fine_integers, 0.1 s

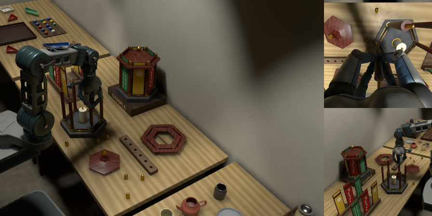R 430 -101 203, 0 0 -100, 80 60 0, 11, tips 0 -14 156, 15 0 157, 0 16 156, -15 0 156. Base. Camera -358 -1305 1269, 58 55 -60, 72 -69 8
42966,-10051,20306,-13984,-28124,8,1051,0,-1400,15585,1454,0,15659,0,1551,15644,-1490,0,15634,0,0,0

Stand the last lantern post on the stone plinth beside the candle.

43071,-9858,18964,-13983,-28115,9,0,0,304,14531,-1453,0,13630,0,-1375,13679,1428,0,13688,3,1,3
